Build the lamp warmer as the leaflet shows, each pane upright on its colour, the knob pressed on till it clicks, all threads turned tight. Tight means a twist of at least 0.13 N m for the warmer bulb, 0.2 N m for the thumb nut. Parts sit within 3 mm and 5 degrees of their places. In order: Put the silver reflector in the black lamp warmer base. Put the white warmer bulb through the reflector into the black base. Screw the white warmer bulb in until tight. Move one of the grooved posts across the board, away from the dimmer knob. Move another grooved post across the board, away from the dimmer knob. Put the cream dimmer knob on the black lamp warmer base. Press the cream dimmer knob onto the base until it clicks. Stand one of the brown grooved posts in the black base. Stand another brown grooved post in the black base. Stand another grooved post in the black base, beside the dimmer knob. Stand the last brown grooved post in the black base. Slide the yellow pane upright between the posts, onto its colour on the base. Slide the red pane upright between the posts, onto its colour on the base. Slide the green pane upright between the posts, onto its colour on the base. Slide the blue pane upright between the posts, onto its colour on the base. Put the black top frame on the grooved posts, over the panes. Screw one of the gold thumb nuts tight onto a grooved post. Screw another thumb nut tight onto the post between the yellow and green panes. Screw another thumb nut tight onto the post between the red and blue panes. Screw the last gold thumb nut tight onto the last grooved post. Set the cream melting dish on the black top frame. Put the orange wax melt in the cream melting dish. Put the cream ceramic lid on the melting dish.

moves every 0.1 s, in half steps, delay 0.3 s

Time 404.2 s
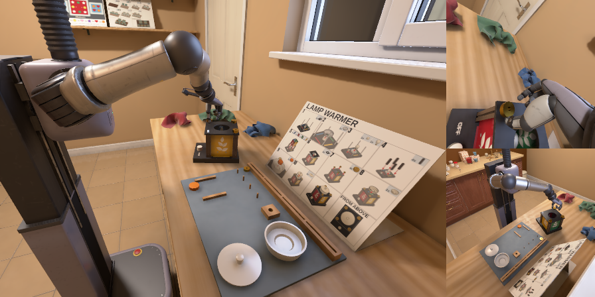C527 R490581472500600499563501577029t505509604i512564605m506536562r491534555e474509384

R564498471e510512467
R576500521
R526500560
R471500572
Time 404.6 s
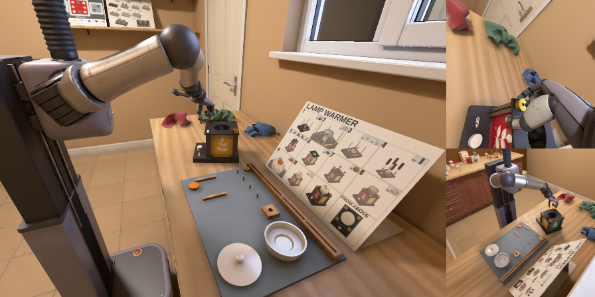C527 R485580465500600500563500578026t513515604i513570606m506536562r491534555e475507376

R430498531
R422496480e495480482
R470498440t507507500
R525500428t502502500
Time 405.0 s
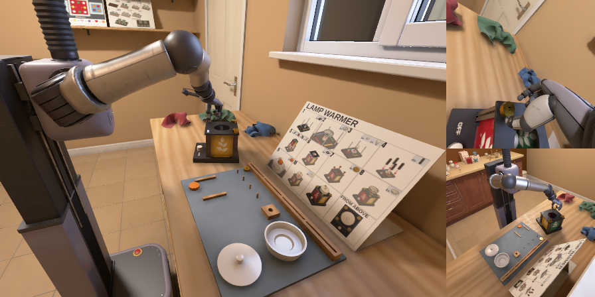C527 R490581472500600499564501577029t506509604i512564605m506536562r491534555e474509384

R566500471
R574502521t499500500
R525500562
R469498572e491508565
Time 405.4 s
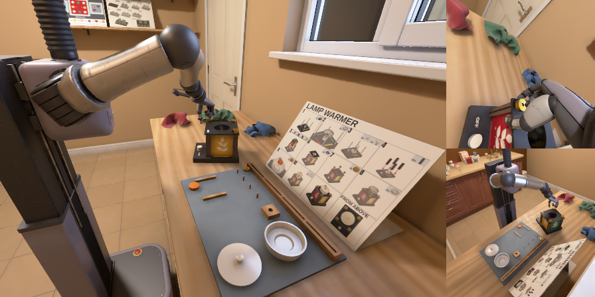C527 R485580465500600500563500578026t513515604i513570606m506536562r491534555e475507376

R430498531e490490529
R422496478e495482482
R470498440t507507500
R525498428t502502500
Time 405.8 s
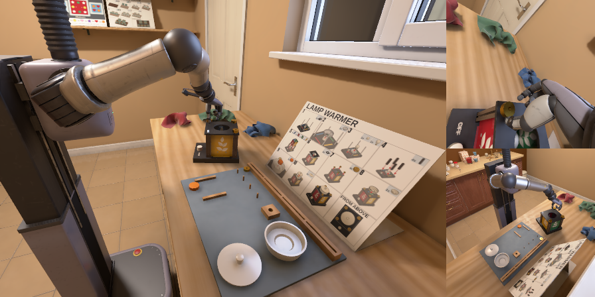C527 R489581472500600499564501577029t505509604i512564605m506536562r491534555e474508384

R566500471
R577502514
R537500517
R496500498
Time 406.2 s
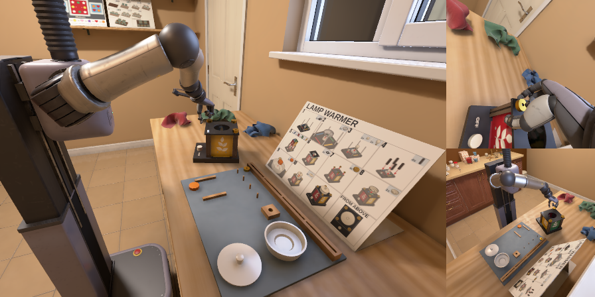C527 R485580465500600500563500578026t513515604i513570606m506536562r491534555e474506377

R477498482
hold
hold
hold
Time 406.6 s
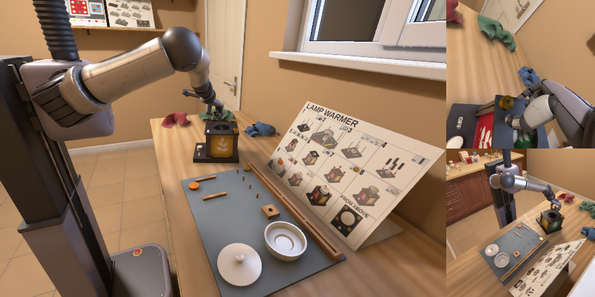C527 R491581466500600500563501577023t513515604i512564605m506536562r491534555e474507378

hold
hold
R513498519e505514514
R525498540
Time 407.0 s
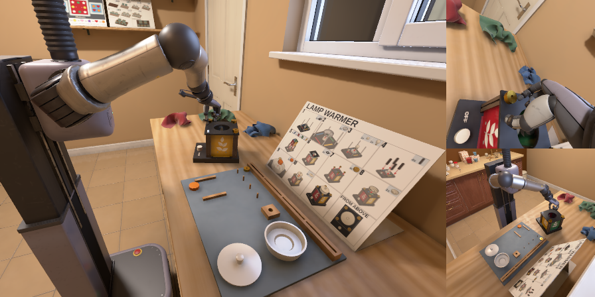C527 R490581464500600500563500577023t513515604i512564605m506536562r491534555e474506377

R500498560
R460500563
R428498523
R422498478
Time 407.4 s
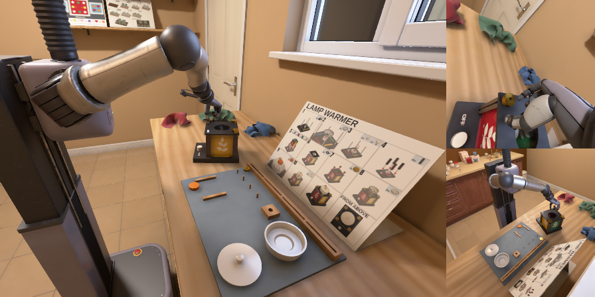C527 R492581467500600500563500577023t513515604i512564605m506536562r491534555e475508381

R468498440t507507500e502484444
R525500430t502502500
R566500471t500501500
R576500521t499500500
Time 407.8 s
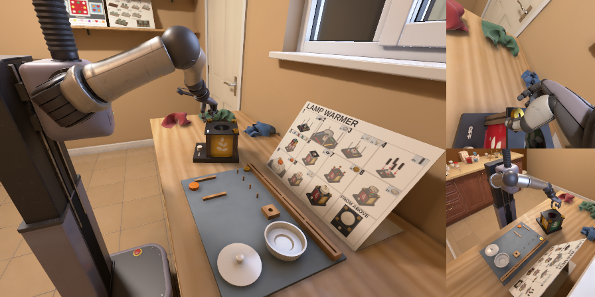C527 R483581470500600500563500577024t512513604i512564605m506536562r491534555e473505382

R526500560500500500500
R469498572
R430498531e490490529
R422498480e495480484
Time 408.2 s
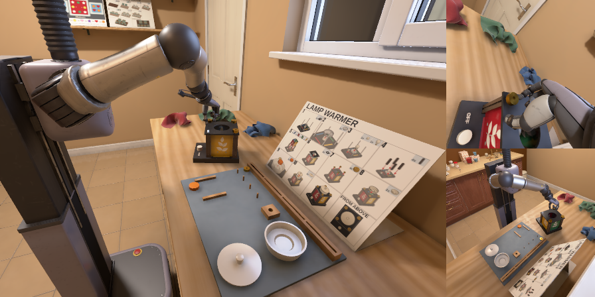C527 R492581466500600500563500577023t513515604i512564605m506536562r491534555e474508381

R470498440t507507500e504484444
R525498430t502502500
R564498471
R574500521
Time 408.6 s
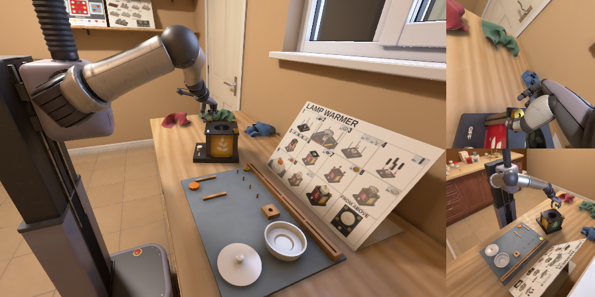C527 R483581470500600500563500578024t512514604i512564605m506536562r491534555e473505382

R526500560
R471500572
R430500531e490492529
R422498480
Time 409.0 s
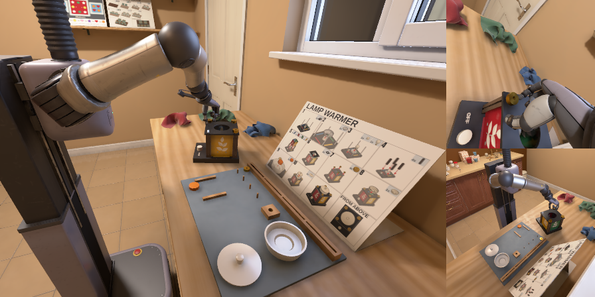C527 R491581466500600500563500578023t513515604i512564605m506536562r491534555e474507381

R470498440t506507500
R523498428t501502500
R547498460
R544502499
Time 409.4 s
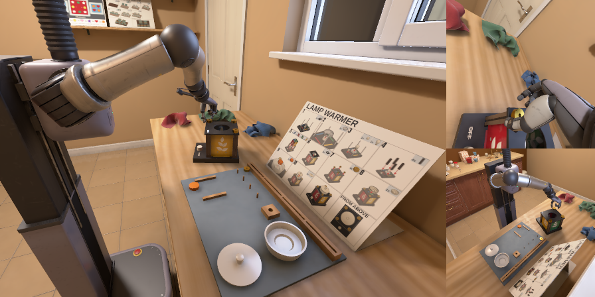C527 R483581471500600500563500578024t512514604i512564605m506536562r491534555e473505382

R514500525i500493499
R490500533500494500500i501499500
R484498525500468500500e506514504
R489498513500436500500i500501500e514526479
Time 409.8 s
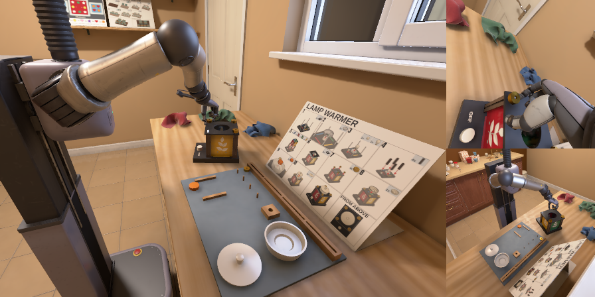C527 R489581465500600500563500578023t513515604i512564605m506536562r491534555e473505379

R496498504500412500500e525550464
R500498500502402500500e531578460
R500498502502398500500
R498498502502396500500e527608488
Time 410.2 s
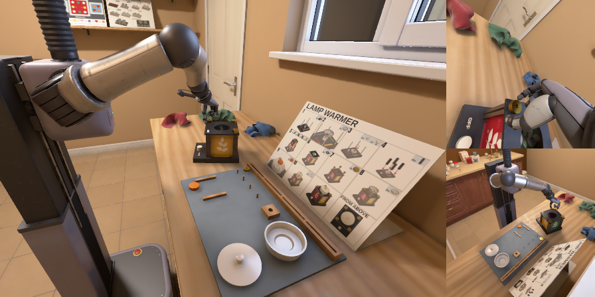C527 R487581469500600499547501588023t513515604i513564605m506536562r491534555e475509378

R498498500502416500500
R498498500502448500500
hold
hold
